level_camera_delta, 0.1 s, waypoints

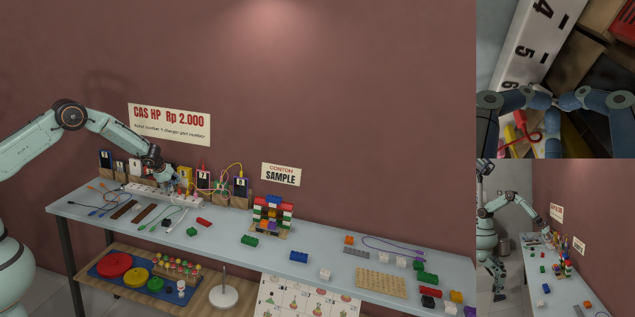R -289 761 1437, 21 82 53, 29 -57 77, 9, tips 0 -14 133, 11 6 133, -12 2 132. Base. Camera 829, 1 39 92, 100 -4 0

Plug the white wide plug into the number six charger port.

R502502494500499500494t500502500i499500501m502503500 B500500500
